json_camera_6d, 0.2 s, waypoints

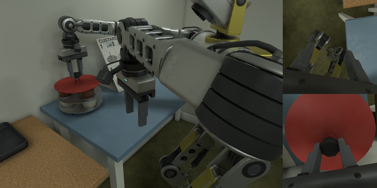R -288 -89 833, 0 89 47, -68 34 -65, 33. L -15 55 501, 1 88 47, -50 -40 77, 60. Base. Camera 463, 0 -89 -46
{"right": {"position": [-0.288, -0.089, 0.833], "rotation": [0.736, 0.312, -0.601, -0.677, 0.345, -0.650], "gripper": 0.033}, "left": {"position": [-0.015, 0.055, 0.501], "rotation": [-0.864, 0.240, -0.442, -0.503, -0.401, 0.766], "gripper": 0.060}, "base": [0.000, 0.000, 0.000]}

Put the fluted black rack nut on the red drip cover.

{"right": {"position": [-0.288, -0.087, 0.834], "rotation": [0.736, 0.312, -0.601, -0.677, 0.345, -0.650], "gripper": 0.027}, "left": {"position": [-0.015, 0.055, 0.501], "rotation": [-0.864, 0.240, -0.442, -0.503, -0.401, 0.766], "gripper": 0.060}, "base": [0.000, 0.000, 0.000]}
